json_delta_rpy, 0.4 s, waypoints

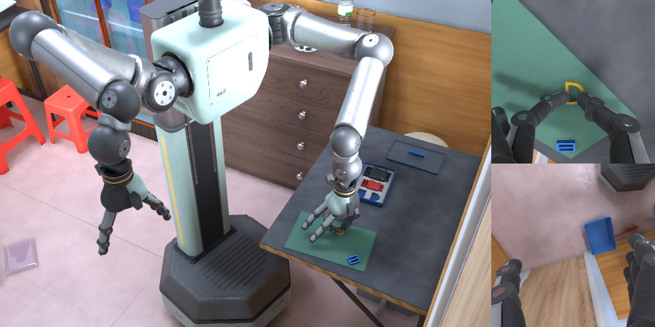R 361 -526 1136, 0 0 -100, 0 100 0, 126, tips 0 -75 145, 23 74 147, 0 74 147, -23 74 147. L 529 9 826, 0 0 -100, 48 87 0, 8, tips 0 13 145, 23 -98 133, 0 -12 147, -23 -93 137. Base. Camera 1080 -859 1972, -55 51 -66, 71 71 -4

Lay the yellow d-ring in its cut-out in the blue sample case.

{"right": {"position": {"x": 0.1, "y": 0.0, "z": 0.2}, "rotation": {"roll": -0.1, "pitch": 0.0, "yaw": 0.0}}, "left": {"position": {"x": -0.1, "y": 9.3, "z": 27.8}, "rotation": {"roll": -0.4, "pitch": 0.0, "yaw": -1.7}, "grip": 0.00, "thumb": {"thumb_x": 0.0, "thumb_y": -11.6, "thumb_z": -4.7}, "index": {"index_x": 0.0, "index_y": 9.4, "index_z": 6.5}, "middle": {"middle_x": 0.0, "middle_y": 17.8, "middle_z": -7.9}, "ring": {"ring_x": 0.0, "ring_y": 3.5, "ring_z": 2.3}}}
